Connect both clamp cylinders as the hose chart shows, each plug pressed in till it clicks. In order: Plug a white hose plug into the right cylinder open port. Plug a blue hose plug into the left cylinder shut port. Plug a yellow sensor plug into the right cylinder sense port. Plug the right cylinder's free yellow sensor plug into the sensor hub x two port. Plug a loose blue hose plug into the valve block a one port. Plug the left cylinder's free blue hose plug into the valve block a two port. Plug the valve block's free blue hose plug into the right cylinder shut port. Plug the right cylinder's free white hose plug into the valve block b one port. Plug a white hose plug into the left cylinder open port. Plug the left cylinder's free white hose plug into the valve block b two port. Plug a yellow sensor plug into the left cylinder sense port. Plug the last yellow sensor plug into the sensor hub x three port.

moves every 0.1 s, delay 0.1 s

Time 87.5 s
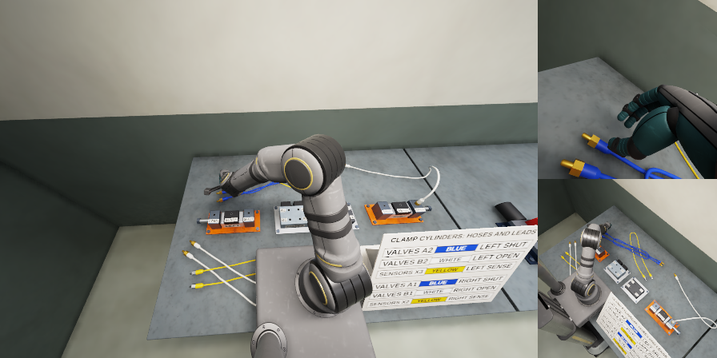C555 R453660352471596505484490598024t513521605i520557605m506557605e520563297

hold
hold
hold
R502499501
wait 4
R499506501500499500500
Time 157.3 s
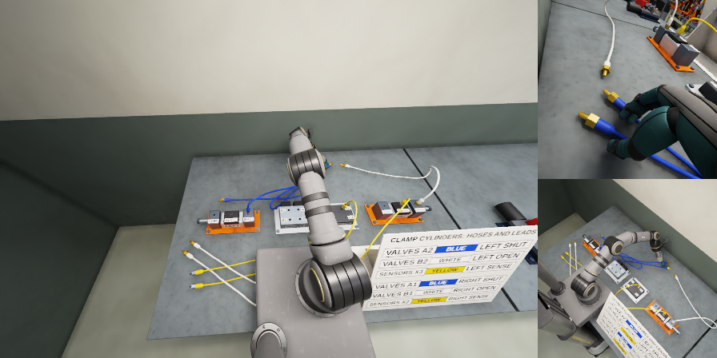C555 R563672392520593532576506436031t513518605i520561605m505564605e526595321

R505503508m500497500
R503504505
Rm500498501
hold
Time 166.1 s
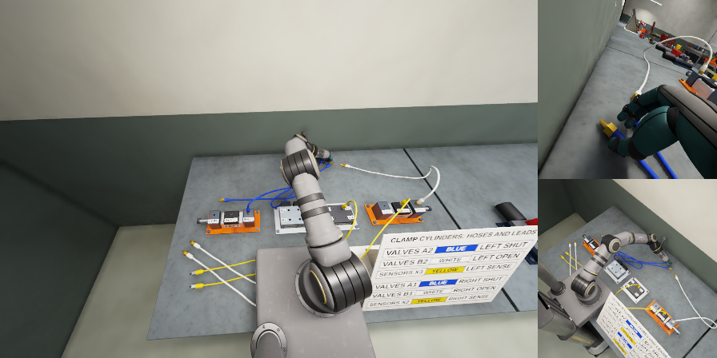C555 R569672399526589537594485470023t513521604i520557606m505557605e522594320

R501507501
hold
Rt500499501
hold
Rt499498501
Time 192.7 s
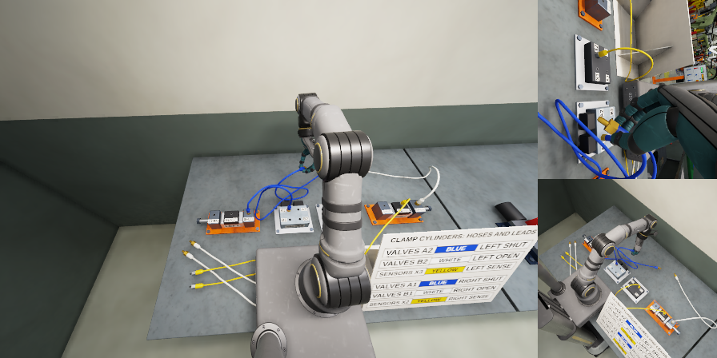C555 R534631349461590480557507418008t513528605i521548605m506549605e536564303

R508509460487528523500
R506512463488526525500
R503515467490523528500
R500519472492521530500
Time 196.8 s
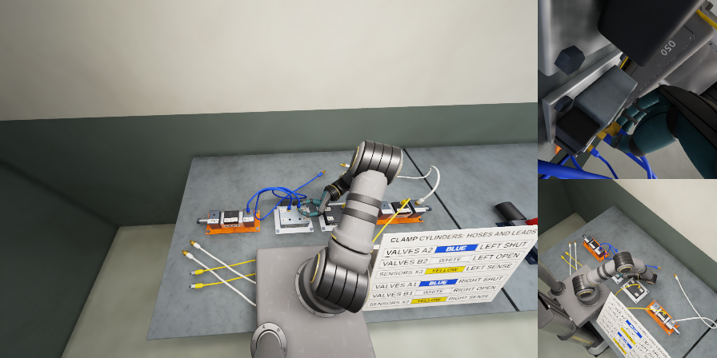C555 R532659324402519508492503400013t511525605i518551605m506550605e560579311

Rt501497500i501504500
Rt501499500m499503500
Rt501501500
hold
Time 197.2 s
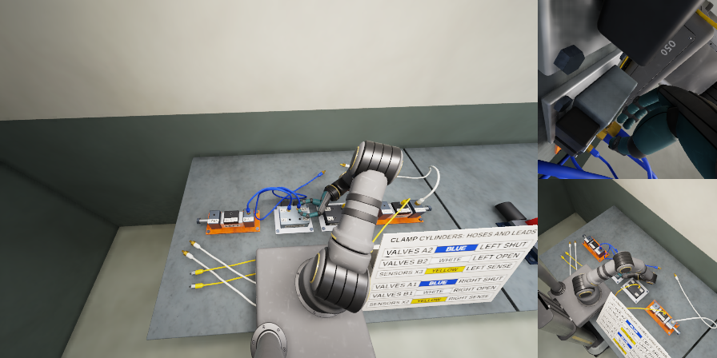C555 R532659324402519508492503400020t512522605i519554605m506555605e560579311

R501498500
R500494500500500501500
R499489500499500502500i501500500
R498486500498500504500
R496487499498500504500
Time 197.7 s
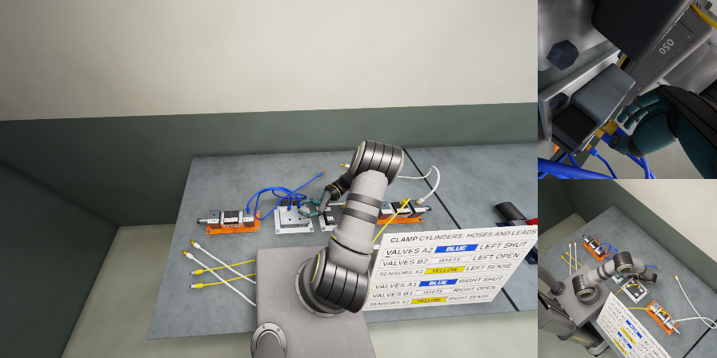C555 R532658324402518508492503400019t513523605i519555606m506555605e560578311

R496490499498500504500
hold
hold
hold
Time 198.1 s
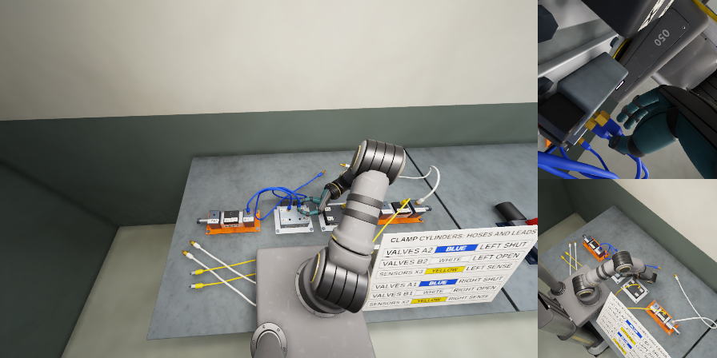C555 R531654324401514508492500400019t513523605i520555606m506555605e560577310

hold
R501499500t500504500i500496500m500497500
Rt500506500i500494500m500495500
Rt500506500i500494500m500495500
R501499500t500500499i500494500m500495500
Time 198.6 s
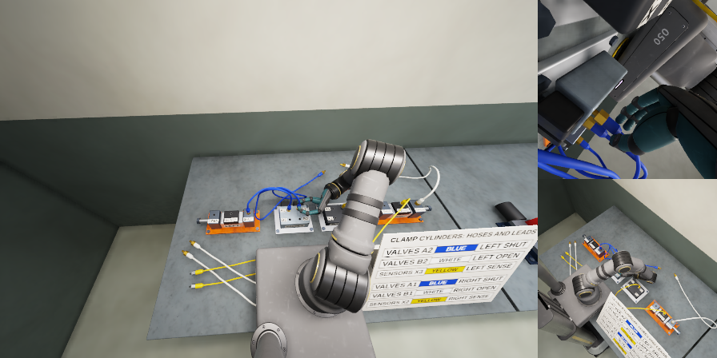C555 R531653324401514508492500400013t513526605i520551606m506552605e560577310

Ri500494500m500495500
Ri499498499m500495500
R500500500i499500499m500495500
Ri499499499
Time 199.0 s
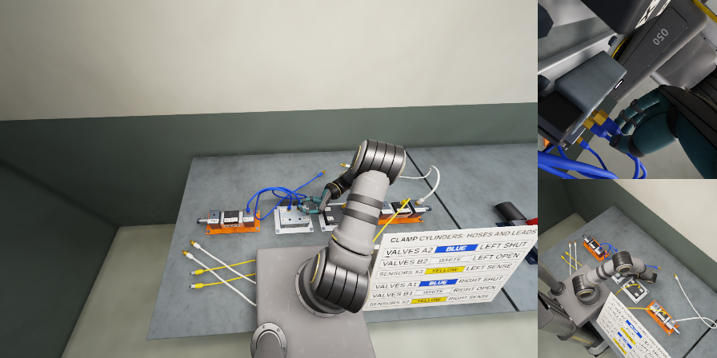C555 R531653324401514508492500400009t513525604i521547606m506547605e560577310

Rt501514496i498491497m499495497
Rt502523491i497486495m499492494
Rt502518494i498489496m499495496
hold
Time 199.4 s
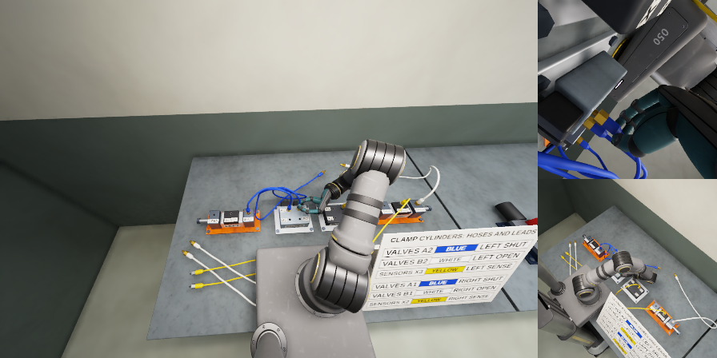C555 R531653324401514508492500400005t512527604i519546605m505543604e560577310

Rt503517494i498488496m500494497
R500501500t503519493m500493496
R500502500t503520493i497487495m500492496
R500503500t503521492i497486494m499491495
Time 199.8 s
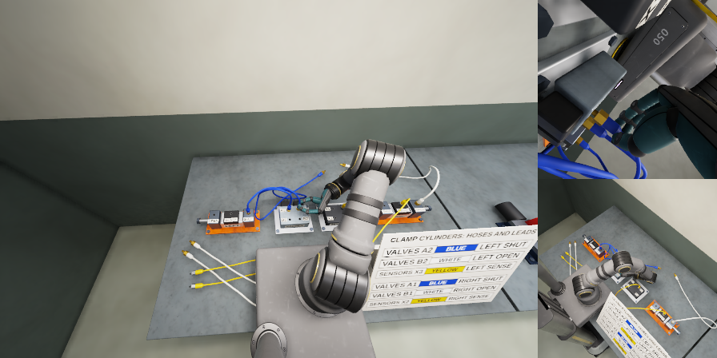C555 R531653324401514508492500400004t512528604i519546606m506544604e560577310

R500505500t503525490i497483493m498489494
R500506500t504529487i497481492m498488493
R500506500t505533484i497479491m497486492
R500506500t505536480i496477489m497484490
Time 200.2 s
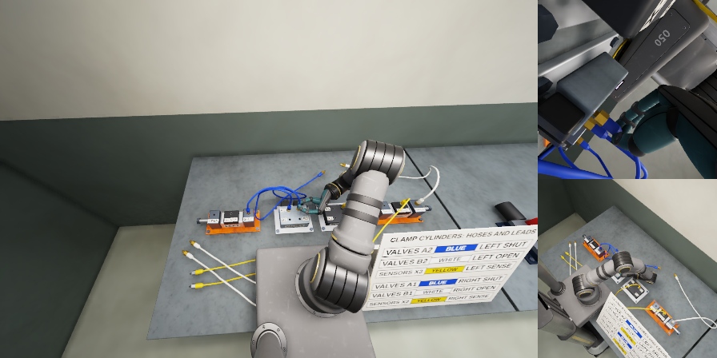C555 R531654324401513508492501400004t512528604i519546606m505543605e560578311

Rt506537479i495476488m499483489
Ri494476488
R500506501m499483489
Rt507538479i493476488
hold
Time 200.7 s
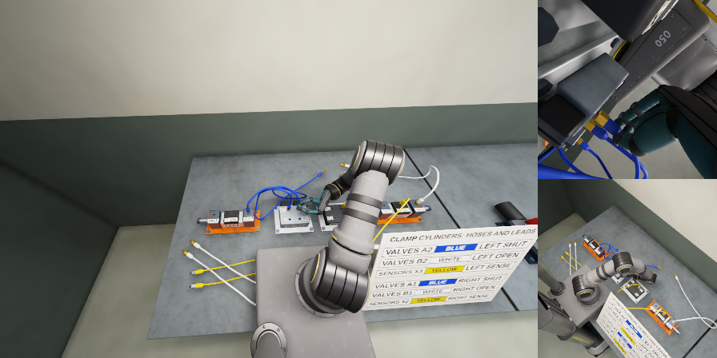C555 R531654324401513508492500400003t511528604i520545607m505543605e560578311

Rm498482488
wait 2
R499507502
R499508503
hold
R500508502
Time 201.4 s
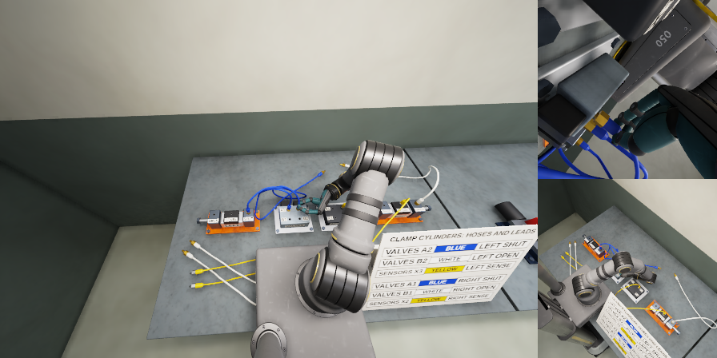C555 R531655324401513508492500400003t512528604i521545607m506542605e560578312

hold
hold
R499506501
hold
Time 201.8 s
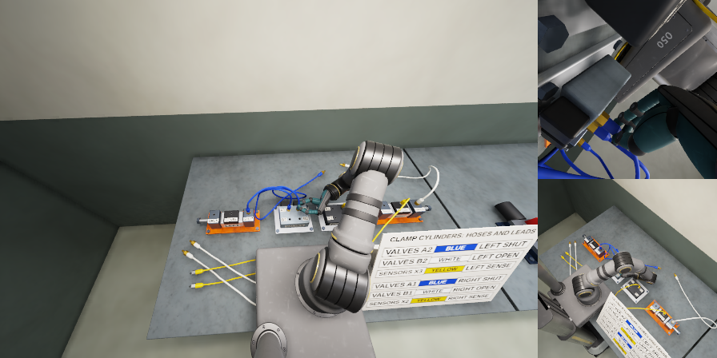C554 R529653329401513507493500400003t512528604i521545607m506542605e559577316

hold
R499504501
R499503501
R499501501
R499499501
hold
R499499502
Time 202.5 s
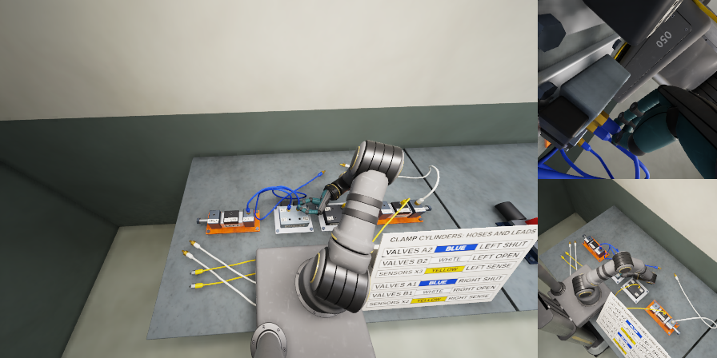C554 R529653328401513508492500400003t512528604i521545606m506542605e559576316

hold
hold
Rt506539478m497481488
hold
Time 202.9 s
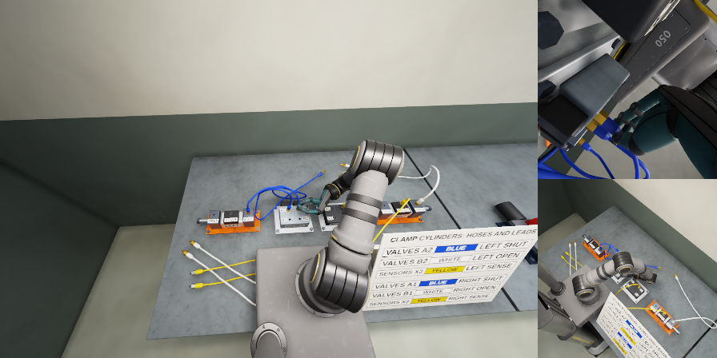C554 R529652328401514507492500400003t512528604i521545607m506542605e559576316

hold
R500500500t505536481i492478490m498484490
Rt503520492i497493497m499496496
Rt501500499i499506499m500511499
R501500500t501493500i499512499m500515500
Rt501490500i500515499m500515500
R503500499t501490501i499510499m500509501
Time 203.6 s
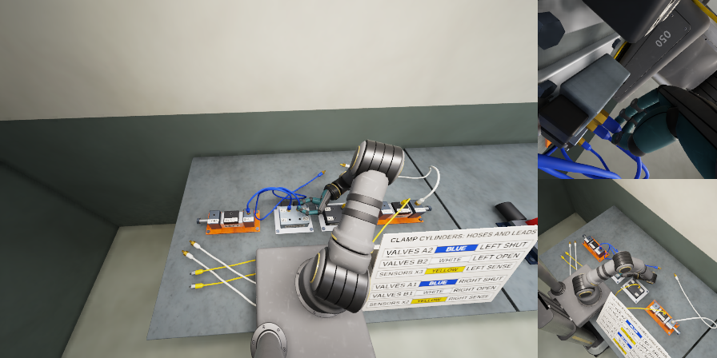C555 R531655324401514508492500400011t512527604i521550606m505551605e560578311

R504499500t500496500i499503499m500503500
R507497500t499500500i499499500
R511493499t500502500i500498500m500499500
R514487499
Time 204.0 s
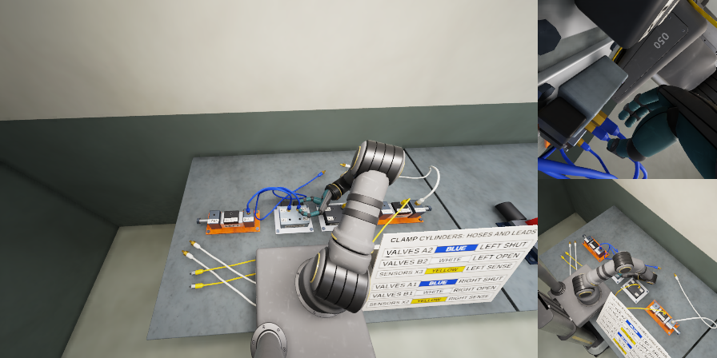C555 R532655324401514508492500400027t513519604i520559605m505559605e560578311

R515480499
R513475499
R510475499
R506479499
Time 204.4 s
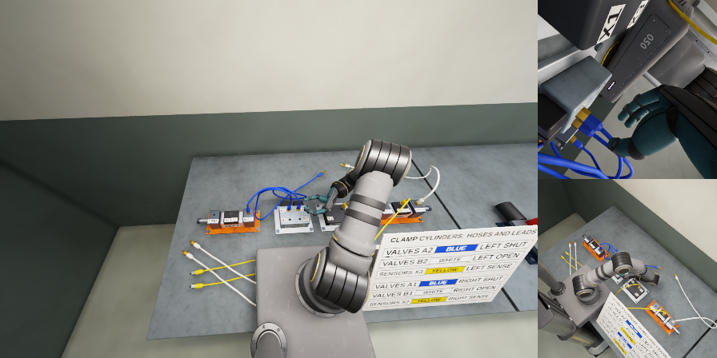C555 R536649323401514508492500400025t513521604i520558605m505558605e561575308

R503487500
hold
hold
hold
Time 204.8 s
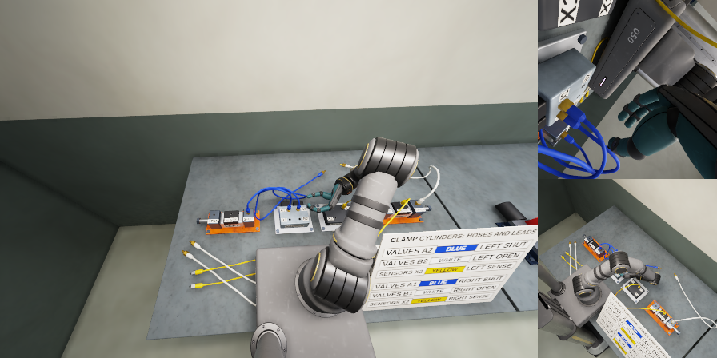C555 R538644323401514508492500400025t513521604i520558605m505558605e560572306

hold
R498491503499499496500
R496484507499498490500
R494478514499495481500
R493477521499493473500
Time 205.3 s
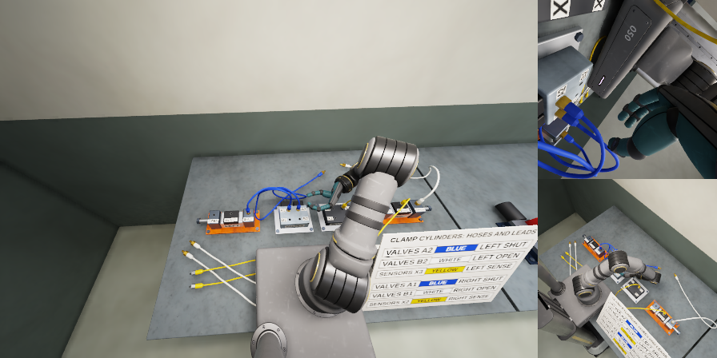C554 R536639328402518507493500400025t513521604i520558605m505558605e557568309

R494479527500490468500
R496481531502489466500
R499485533504488466500
R502487535506487466500
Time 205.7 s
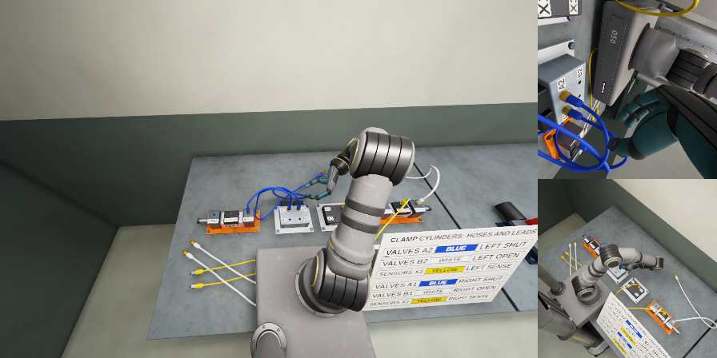C555 R536637330410544499501500400025t513521604i520558605m505558605e550564301

R505490537507486467500
R507492538508485468500
R509496538508484468500
R511499538509484468500
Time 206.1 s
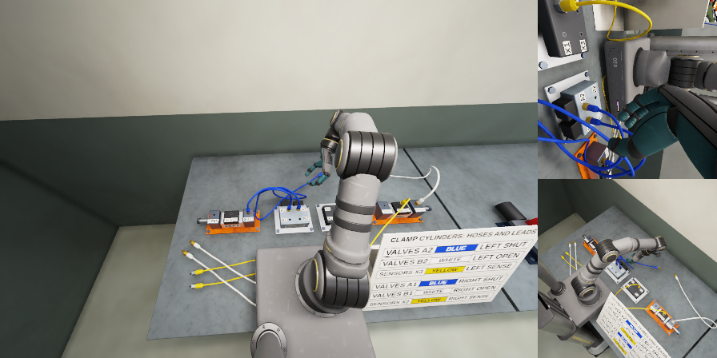C555 R538633343438578490519503402025t513521604i520558605m505558605e544564302

R514502538509483469500
R516506538509483469500
R519511537510482469500
R521516537510482469500e483518515
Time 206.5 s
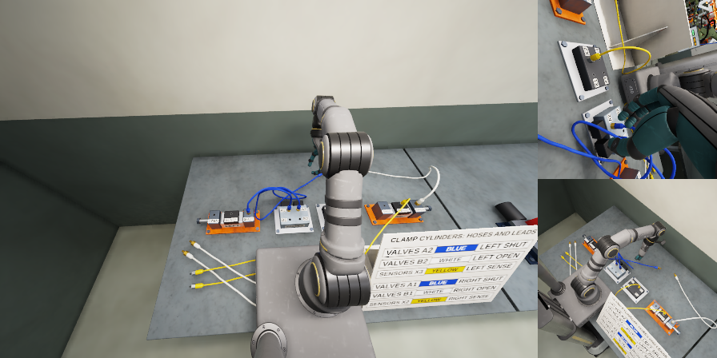C555 R543634353466593490536503407025t513521604i520558605m505558605e537569307

R524522536511483469500
R526530536511483469500
R528541533511484470500
R528551529511486473500
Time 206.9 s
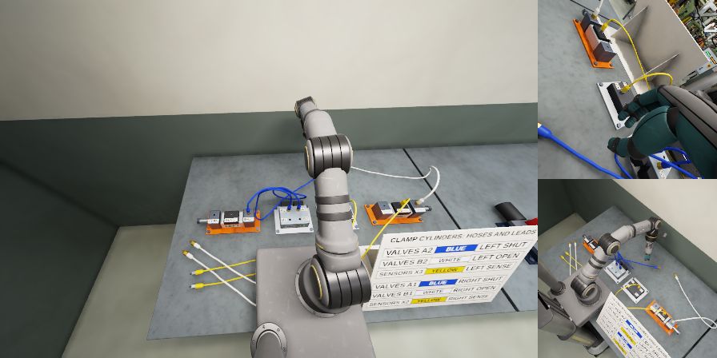C555 R552641367506600499555496417025t513521604i520558605m505558605e532575312

R523552521508490481500
R517547514505494489500
R510532506
R505518502
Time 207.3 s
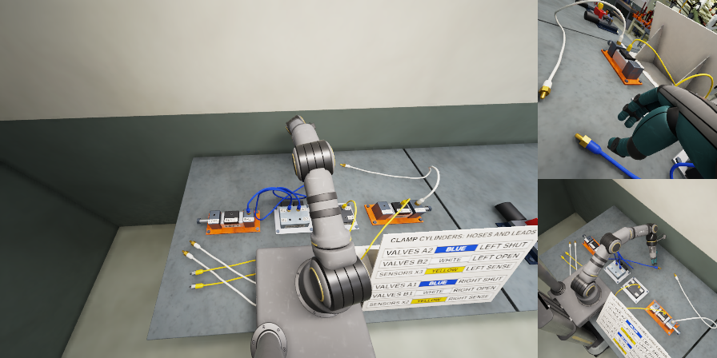C555 R560656375529595510563489423025t513521604i520558605m505558605e527584317

hold
hold
hold
hold
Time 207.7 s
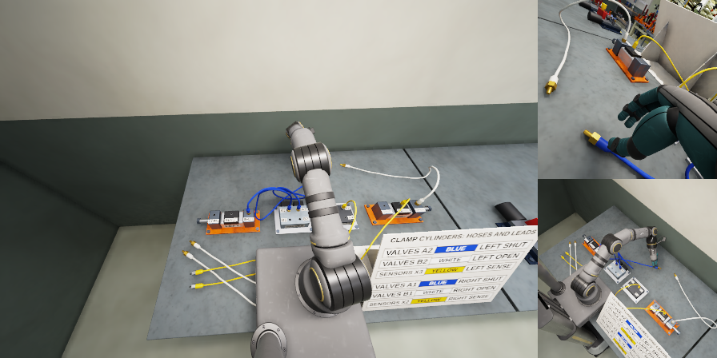C555 R561661376530595512564489424025t513521604i520558605m505558605e527587318

R503506501500501500500
R505514501500502500500
R507523502500503500500
R508528502500503500500
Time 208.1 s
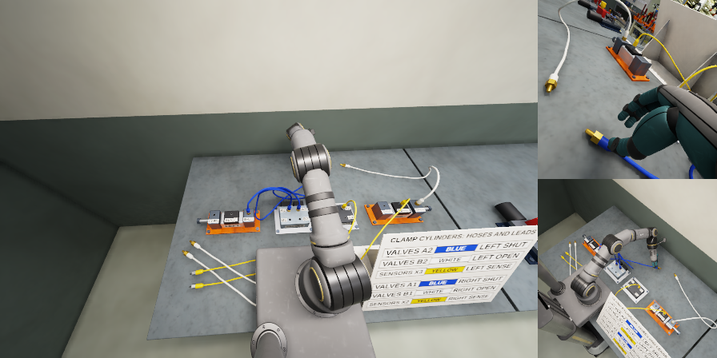C555 R562663376531595511563489423025t513521604i520558605m505558605e527588319

R507527502
R505523501
R502517501
R501513500
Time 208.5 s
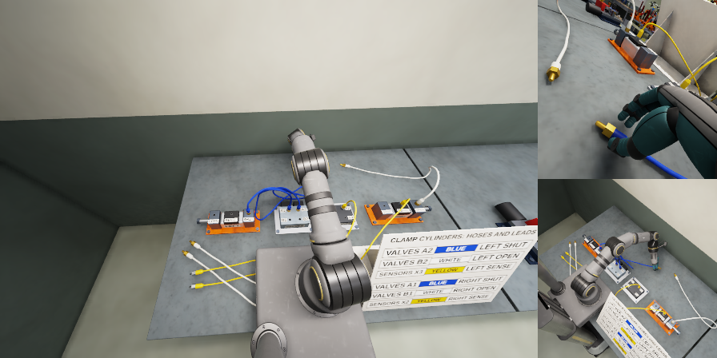C555 R564671377531595510561489422025t513521604i520558605m505558605e528594321

hold
R501504500
hold
Rt499499500
hold
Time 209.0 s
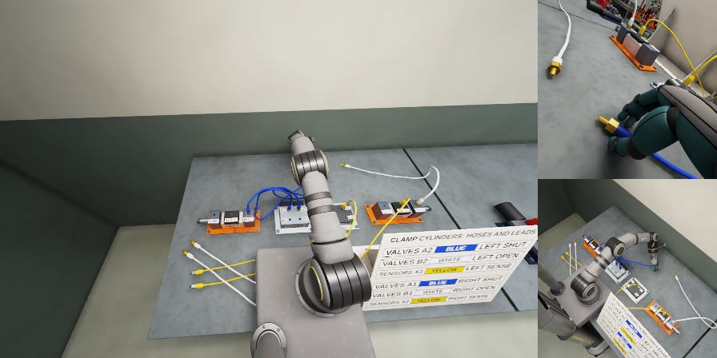C555 R564673377531595511561489422024t513522604i520558605m505558605e529596322

Rt499499501
Rt499502501i500496500m500495500
hold
Rt499504500i500496500m500495500
Rt499505500i500496500m500495500
Rt499505500i500496500m500495500
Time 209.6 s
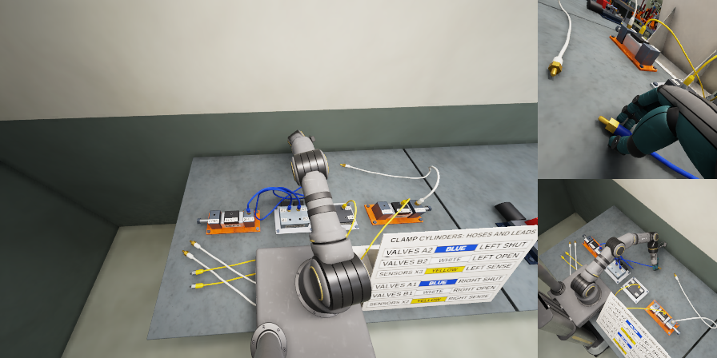C555 R564673377530595511561490422018t513523605i520554605m505554605e529596322

Rt499505500i500496500m500495500
Rt499506500i500495500m500495500
Rt499501499i500495500m500500499
Rt499506498i500499499m500497498
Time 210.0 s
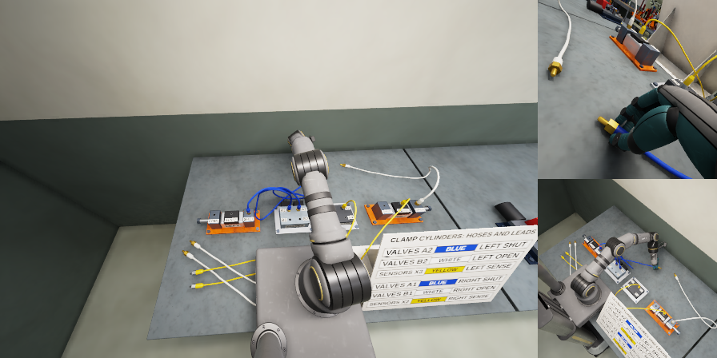C555 R564673377531595511561490422011t514526605i520550605m505549606e529596322

Rt500515495i499495498m500494497
Rt501523491i498492496m499490495
Rt502525490i498490496m499489495
Rt501523491
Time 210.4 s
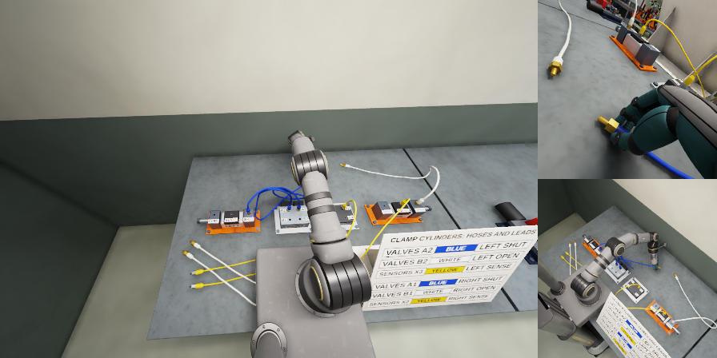C555 R564673377531595511561489422008t514528604i520549605m505548605e529596322

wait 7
R501501499
R501498499
R501492499
R501485500
R507479500500500502500t501516494i498493497m499492496
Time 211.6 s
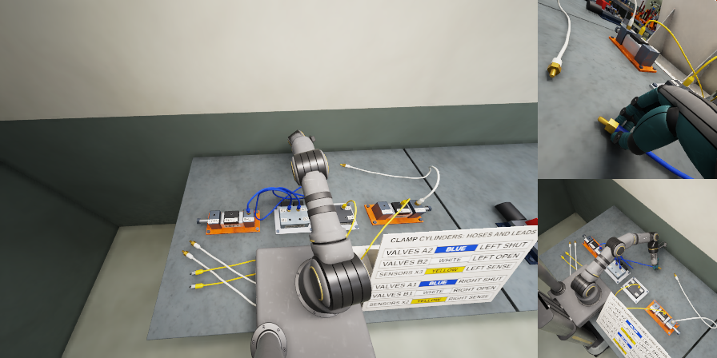C555 R564672377531595511561489422008t514528604i520549605m506549605e528596322

R517476499498500506500
R533473498496499511500
R548467497495498515500
R559462494492496518500
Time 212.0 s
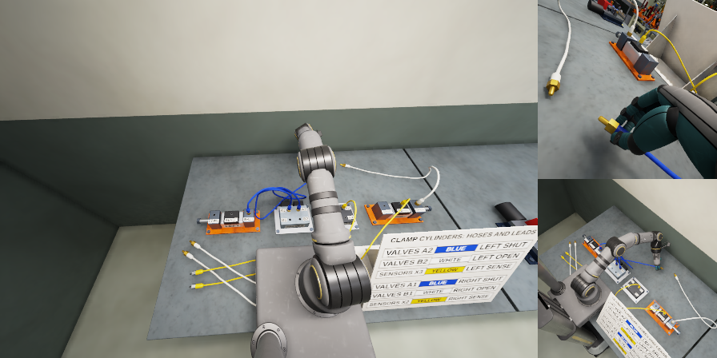C555 R570665377524597508562491422008t514528604i520549605m505549605e532591321

R564460490488492520500
R562463485483487520500
R557468482480481518500
R550473479477477516500
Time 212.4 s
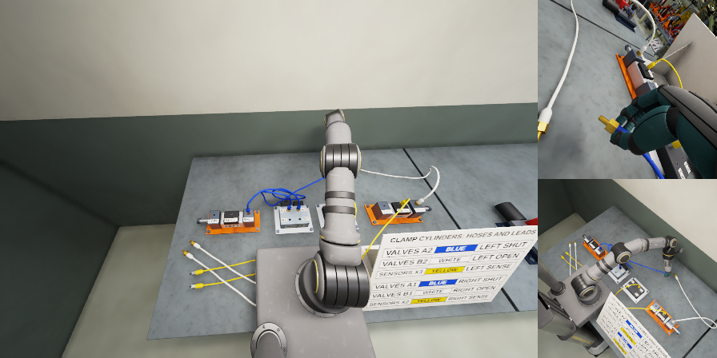C555 R589653373502600495571495430008t514528604i520549605m505549605e545587319

R545477477476475514500t501517494
R541479476475474513500t501519493i498491497m500490496
R540481476475473513500t501521492i498490497m500489495
R538482475474474512500t501522491i498489496
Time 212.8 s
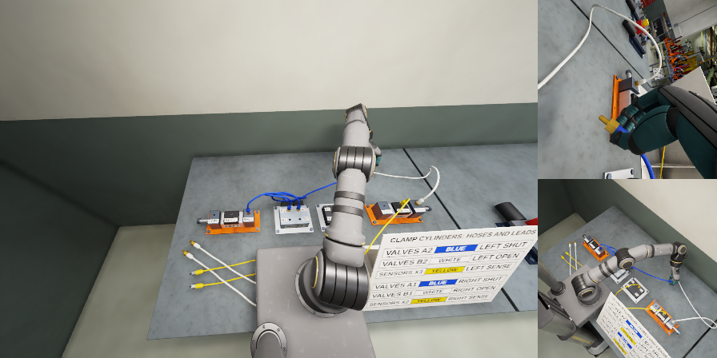C555 R603645365491594468588493454008t514528604i519550605m506548605e553588318

R536483473474474512500
R531486470472476511500
R524490465470479510500t500516494i499492497m498492496e506490493
R514496459467482508500t500518494
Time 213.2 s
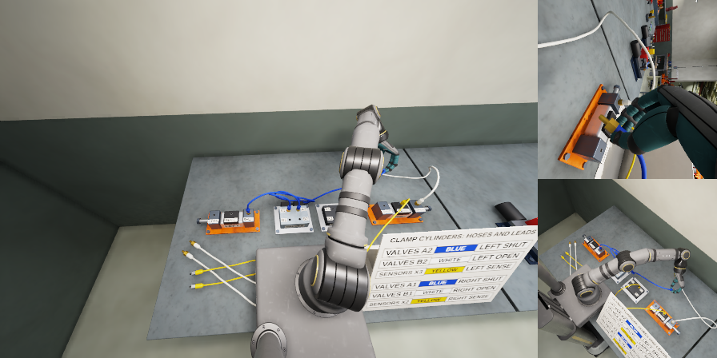C554 R612637361492582443598495479008t514528604i519549605m507548605e556585321

R504502454465485506500t500516494i499493497
R496509451464488504500i499492497
R492514448464490502500t499518493i499491497
R492521456469492501500t499520492i499489496m500491495
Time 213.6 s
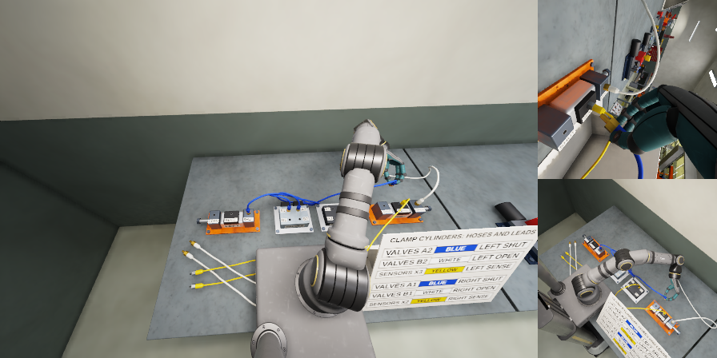C554 R615637344501550413600499500008t515528604i519550605m505548605e555581320

R494529470479495500500t499522491i498488496m500490495
R496529485
R499520494
hold
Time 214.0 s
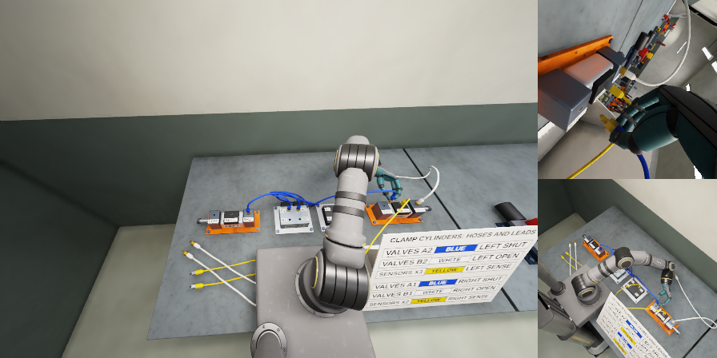C555 R615647329505529404600500506008t515528604i519550605m506547605e553585317

hold
hold
Rt498520492i499490496m498492496
Rt497516494i500492497m499494497
Rm499494497
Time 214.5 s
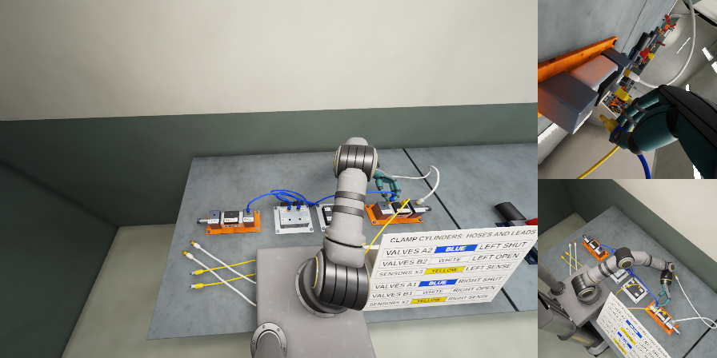C555 R615649329506528404600500506008t515528604i519549605m506547605e553586317

hold
Ri498493497
hold
hold
